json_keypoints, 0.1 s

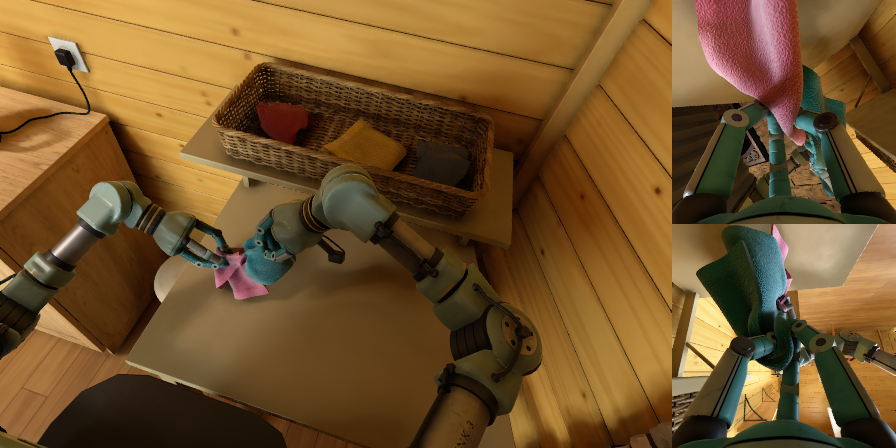R 497 34 266, 1 62 -79, -82 45 34, 3, tips 0 -3 146, 14 -1 151, 10 6 142. L 508 138 145, 7 -86 -50, 99 2 10, 3, tips 0 7 148, 11 -5 147, 4 -9 142. Base. Camera 118 -174 874, 60 13 -79, 29 -95 7
{"right": {"points": [496.1, -39.9, 360.7, 506.6, 28.8, 262.2, 487.5, 39.3, 270.2], "thumb": [0.0, -3.5, 146.1], "index": [13.8, -1.5, 150.8], "middle": [9.6, 6.3, 142.2]}, "left": {"points": [499.8, 241.6, 205.0, 519.8, 138.5, 145.8, 496.5, 138.0, 143.4], "thumb": [0.0, 6.8, 148.0], "index": [11.3, -5.4, 147.0], "middle": [4.4, -8.8, 141.7]}, "base": [0.0, 0.0, 0.000]}

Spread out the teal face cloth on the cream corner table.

{"right": {"points": [497.3, -37.0, 359.7, 532.5, 18.2, 251.6, 466.8, 54.6, 278.1], "thumb": [0.0, 29.1, 119.1], "index": [-37.5, -21.6, 97.9], "middle": [35.5, -20.5, 104.6]}, "left": {"points": [499.3, 250.6, 195.6, 541.7, 150.1, 135.0, 473.5, 148.9, 128.0], "thumb": [0.0, -30.0, 118.1], "index": [-28.8, 16.9, 106.5], "middle": [28.8, 16.6, 109.0]}, "base": [0.2, 0.0, 0.000]}
